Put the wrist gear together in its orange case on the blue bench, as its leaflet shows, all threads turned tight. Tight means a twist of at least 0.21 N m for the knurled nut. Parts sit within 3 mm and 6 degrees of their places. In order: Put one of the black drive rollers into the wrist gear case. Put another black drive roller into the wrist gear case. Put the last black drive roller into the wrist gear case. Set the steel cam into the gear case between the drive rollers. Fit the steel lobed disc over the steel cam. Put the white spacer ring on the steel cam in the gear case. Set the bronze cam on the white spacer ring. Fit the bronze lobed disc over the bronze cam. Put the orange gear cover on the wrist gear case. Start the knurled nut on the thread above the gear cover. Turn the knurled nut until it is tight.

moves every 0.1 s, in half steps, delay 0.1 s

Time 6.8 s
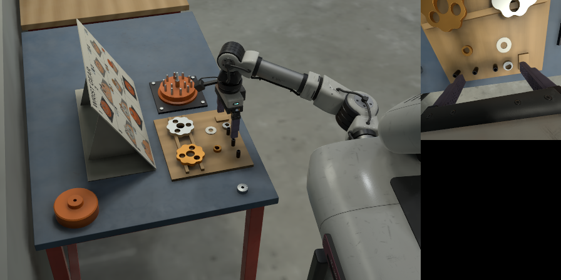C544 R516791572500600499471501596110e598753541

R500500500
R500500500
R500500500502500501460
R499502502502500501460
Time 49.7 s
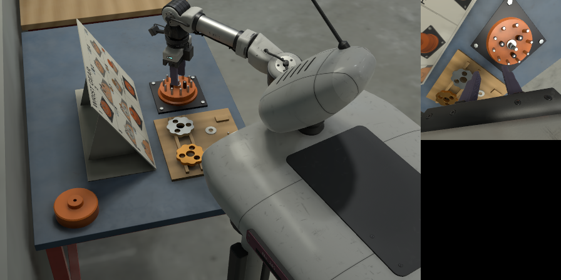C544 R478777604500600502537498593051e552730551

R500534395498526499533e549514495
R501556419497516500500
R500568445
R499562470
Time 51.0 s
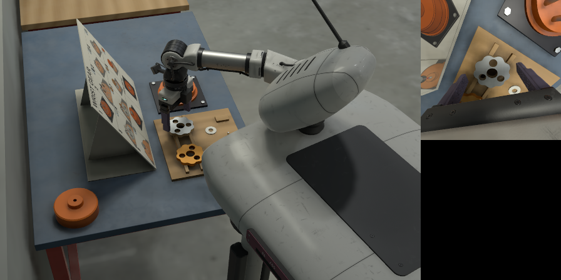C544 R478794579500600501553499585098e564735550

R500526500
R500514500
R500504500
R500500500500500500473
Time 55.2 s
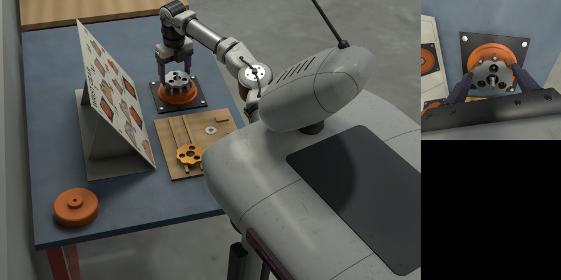C544 R475790626500600501584499555081e532741556

R500510500
R500510500
R500510500
R500510500
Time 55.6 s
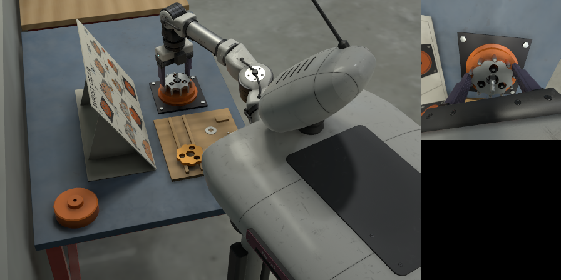C544 R475793626500600501584499554081e532742556

R500510500
R500510500
R500508500
R500504500
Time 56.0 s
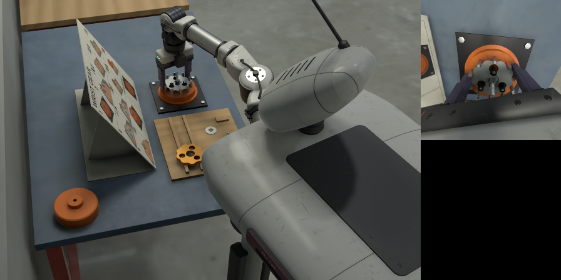C544 R475795626500600501584499554081e533743556

hold
hold
R500502500500500500510
R500502500500500500507
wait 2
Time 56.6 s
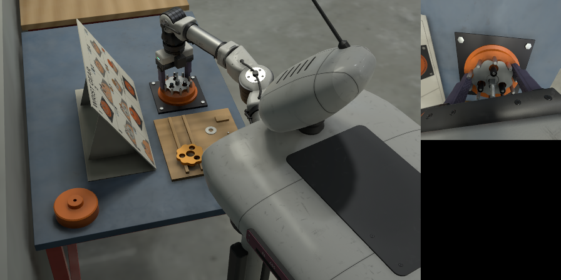C544 R475796626501600501584499554081e533744556

hold
hold
R500492500
R500472500
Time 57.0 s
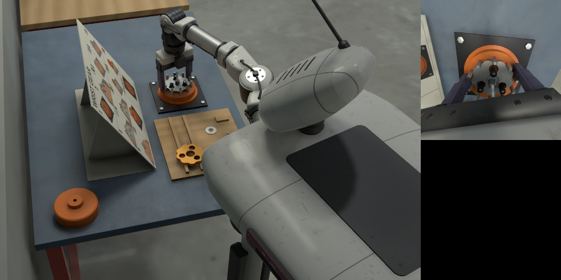C544 R475796626501600501584499554088e533744556

R498452499
R498436499
R501436496
R506446490
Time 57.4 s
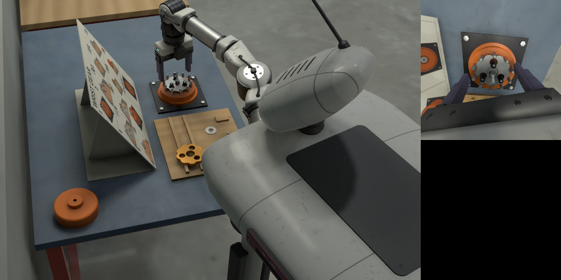C544 R475786626501600501584499554088e531740555

R515460476500498500460
R529472454500490500500
R543480431500478500500
R554488415500468500500
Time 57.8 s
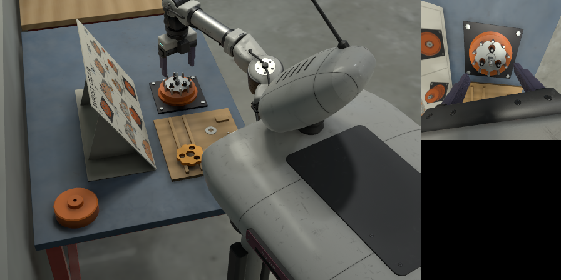C544 R479778619501600502581499558088e538734554

R557494406497462500500
R558498405497462500500
R558502405498464499500
R558510405498464499500
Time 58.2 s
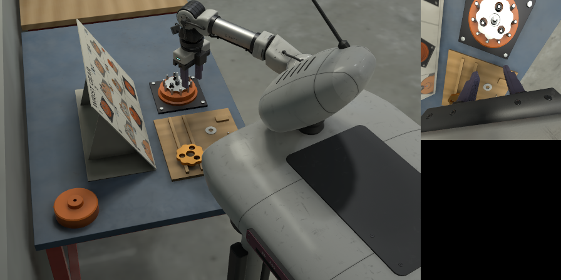C544 R491777601500600502564498577048e561729549

R554522409497464500500
R552540415496466499500
R545558428497472500500
R531572448
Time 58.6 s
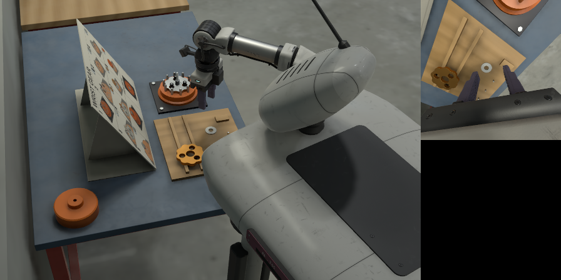C544 R501783583501600502543498590048e580730542

R519572469
R510560485498500499500
R502540494
R501518498
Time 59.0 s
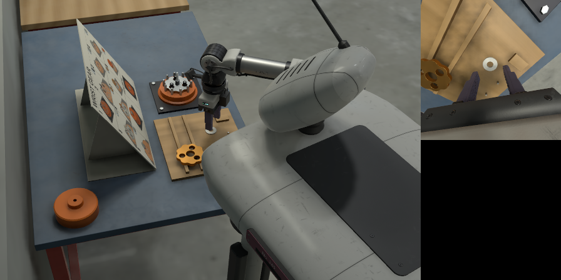C544 R505796577500600501540499592048e587736539

hold
R500500500
hold
R500506500
R500516500
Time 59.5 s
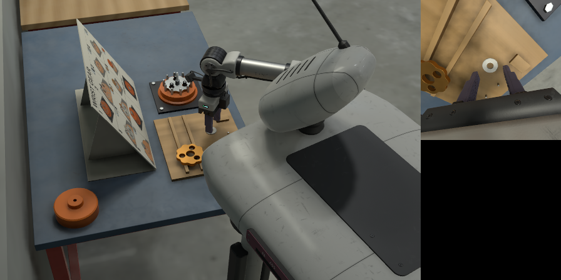C544 R505797577501600501540499592048e587737539

R499526502
R499528502
R500522500
hold
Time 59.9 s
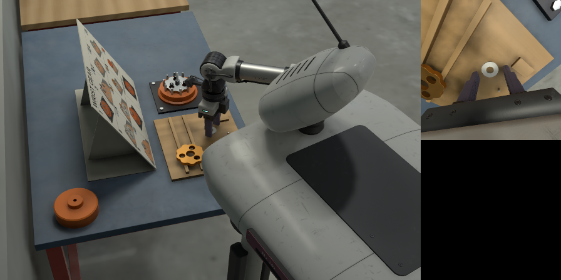C544 R505802577501600501540499592048e587739540

hold
R500500500500500500475
hold
hold
hold
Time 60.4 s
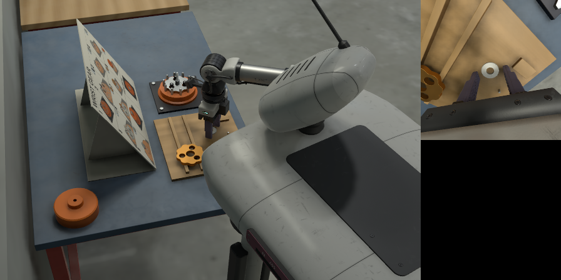C544 R505803577501600501540499592046e587739540

hold
hold
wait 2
R500480500500500500490
R499456502
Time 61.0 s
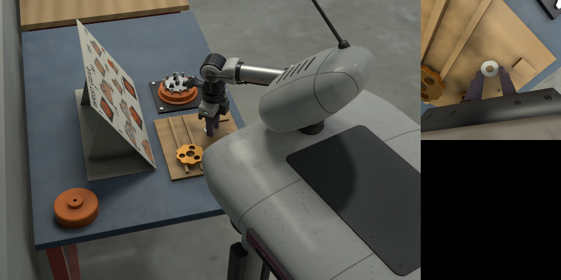C544 R505803577501600501540499592031e587739540

R496430507
R490416518
R479418537500498500500
R466428555500496500500
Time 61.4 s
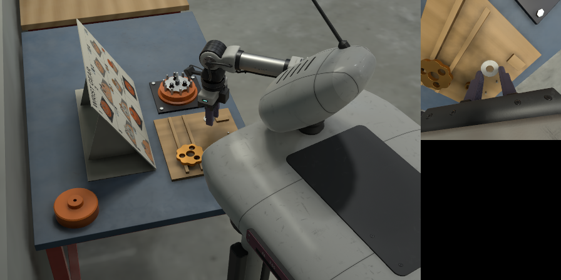C544 R504790578500600501540499592031e586734539

R458450574500492500500
R450468586500490500500
R446486594500490500500
R446494596503490500500
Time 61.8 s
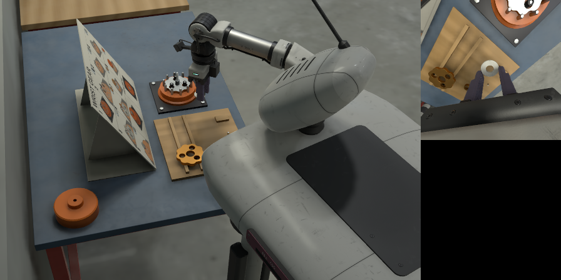C544 R496779592500600500535500594031e572731546

R449502593503490500500
R451506587503490500500
R458508577503492500500
R467510564503494500500
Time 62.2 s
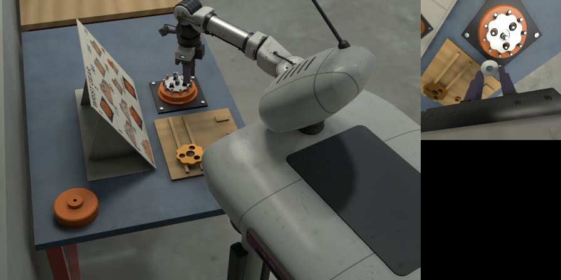C544 R486778611501600500529500596031e553734553

R477514546
R483518533
R490512518
hold
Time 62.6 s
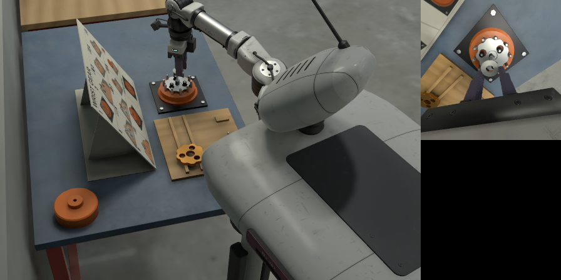C544 R480780621501600501526499597031e539737555

R502502501
hold
hold
R500500500
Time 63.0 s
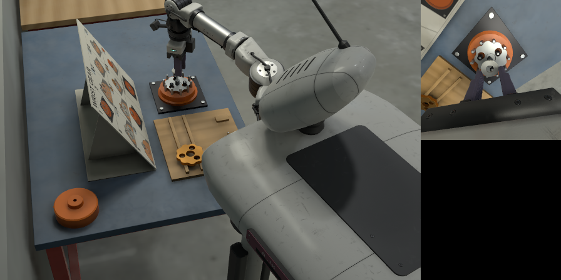C544 R480781622501600501526499597031e539738555

R500500500
R500504500
R500508500499500502500
R500512500
R500512500
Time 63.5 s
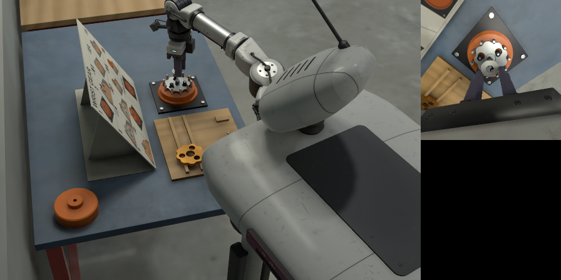C544 R480782622501600501526499597031e539738555

R500512500
R502510501
R502512501
R500512500
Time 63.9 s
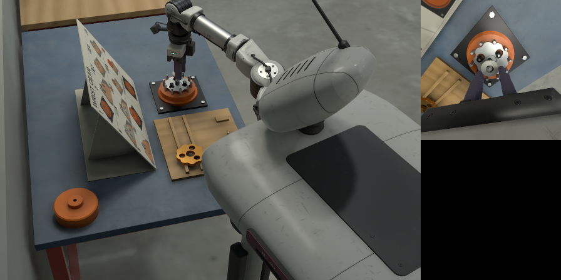C544 R480784622500600501526499597031e539739555

R500512500
R500512500
R500512500
R500512500
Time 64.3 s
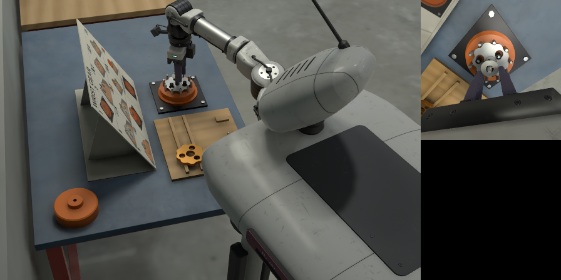C544 R480787622500600501526499597031e540740556

R500512500
R500512500
R499512502
R500512500
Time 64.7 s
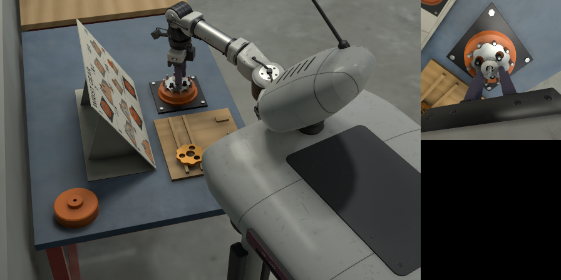C544 R480789622500600501526499597031e541741556

R500512500
R500512500
R500512500
R500512500
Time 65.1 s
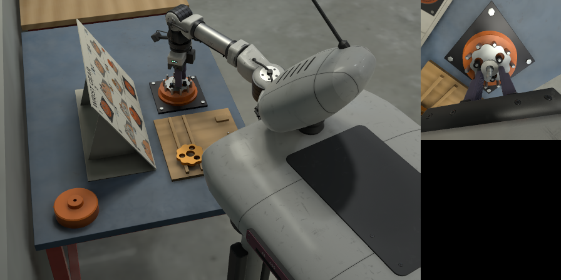C544 R480792622500600501526499597031e541743556

R500512500
hold
hold
hold
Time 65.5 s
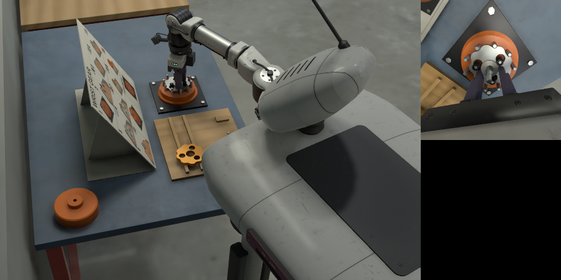C544 R480794622500600501526499597031e541744556

hold
R500502500500500500510
hold
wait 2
R500498500
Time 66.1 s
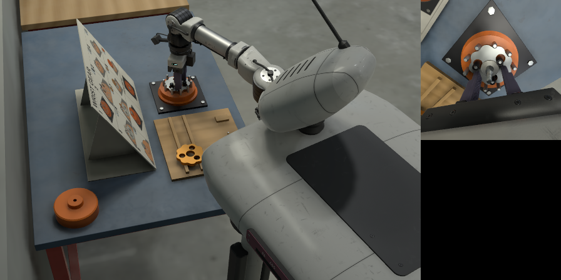C544 R480794622500600501526499597041e541744556

R500480500
R500458500
R498442499
R500440497
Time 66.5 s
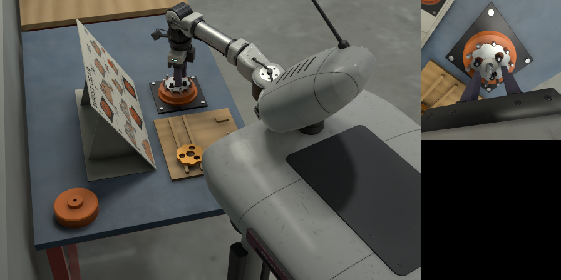C544 R480789622500600501526499597041e541742556

R506450487
R515462470
R526474446500504500500
R535480422500510500500
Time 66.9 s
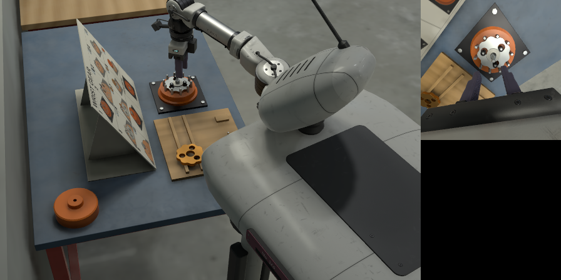C544 R481779618500600501526499596041e542736555

R544488409498512499500
R545494401498512499500
R546498400498512499500
R547500398498510499500
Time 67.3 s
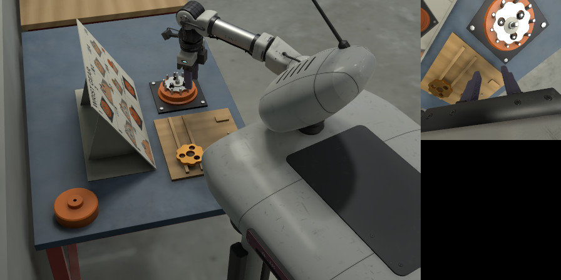C544 R490777599501600502534498594041e561731550

R547500398497510500500
R546500397497510500500
R546506397497512500500
R546514400498512499500e571522466
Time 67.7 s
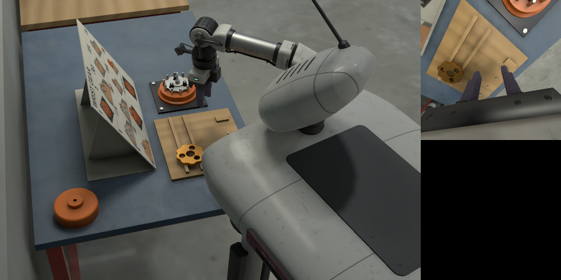C544 R499777579500600501541499591041e579728541

R544530406498512499500e566538472
R540546416500510500500
R530562434
R521568454
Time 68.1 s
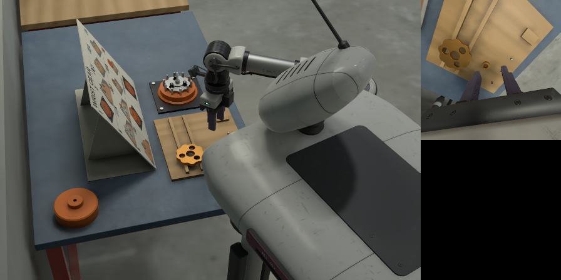C544 R508784560501600502547498588041e592732534

R511562475497502500500
R505546491
R501524498
R500508500
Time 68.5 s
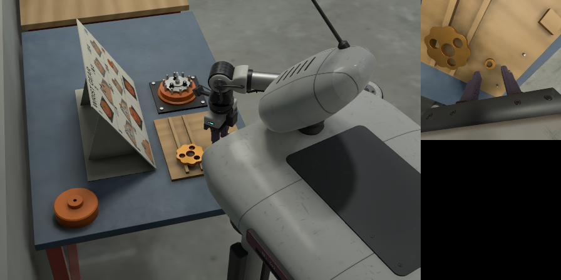C544 R510795556501600501548499588041e597737532

hold
hold
R499514502
R496528502500502500500
R497534500
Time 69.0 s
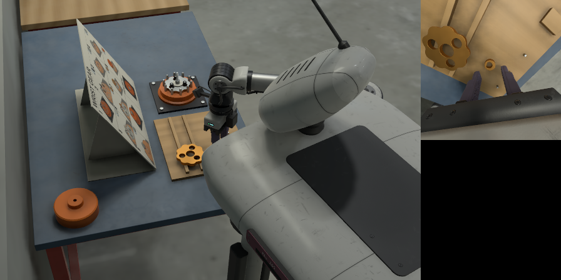C544 R510796556501600501548499588041e597738532

R500528500
R500516500
hold
hold
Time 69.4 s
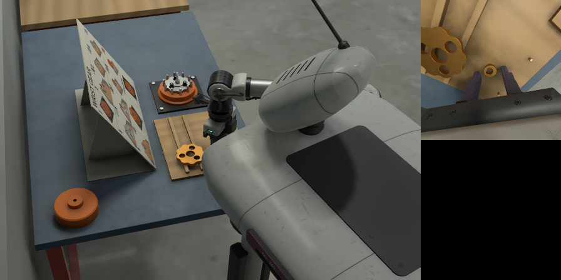C544 R509802556501600501549499587041e597740533

R500500500500500500472
hold
hold
hold
hold
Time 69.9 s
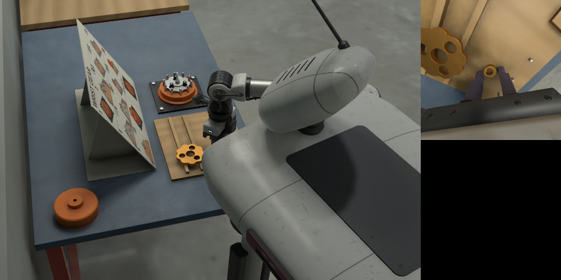C544 R509802556501600501549499587024e596740534

hold
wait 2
R500480500
R499456502
R496430507
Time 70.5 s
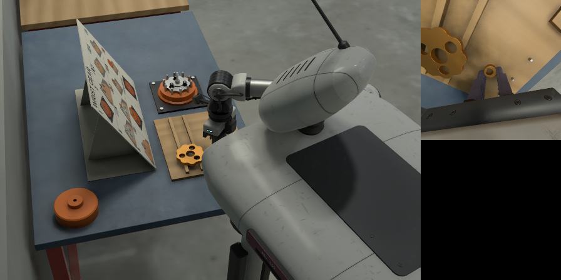C544 R509801556501600501549499587023e596740533

R491416516500502500500
R483420533500510500500
R475434547500522500500
R472454555500542500500
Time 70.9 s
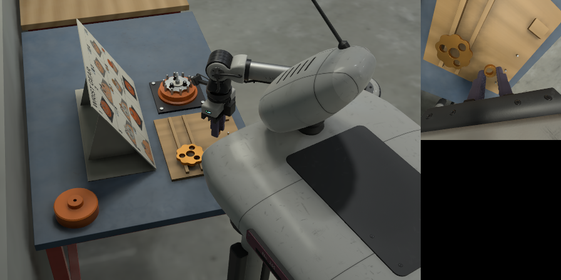C544 R507785559500600501551499586023e594733533

R470470556500558500500e456476520
R468482562500566500500e456504533
R466488568500568500500e452506535
R462494575500570500500e446498533
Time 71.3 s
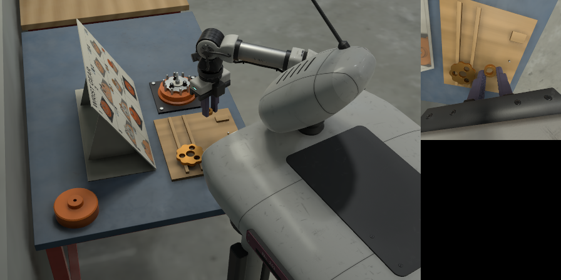C544 R501778571501600500579499561023e585729538

R458496580503568500500
R458498583503568500500
R458500586502568501500
R457500584502568501500
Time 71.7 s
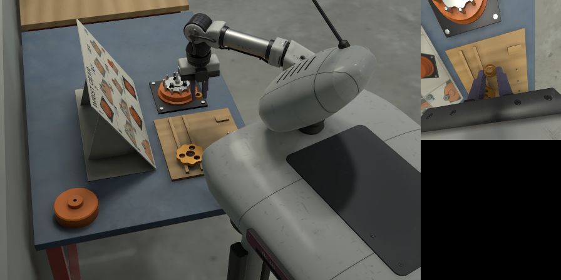C544 R493777587501600500599499517023e572727544

R458502583503568500500
R461502577503568500500
R466502571503568500500
R469502561503566500500
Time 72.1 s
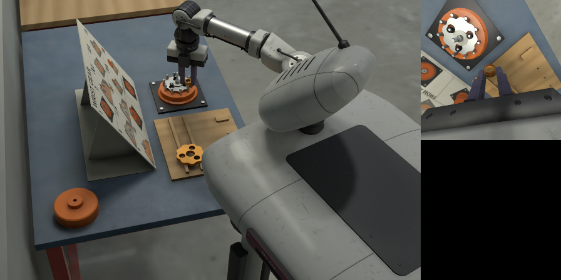C544 R485777604500600500595500468023e556728550

R473504553503562500500
R475506547503544500500
R479508543500526500500
R482512537500512500500
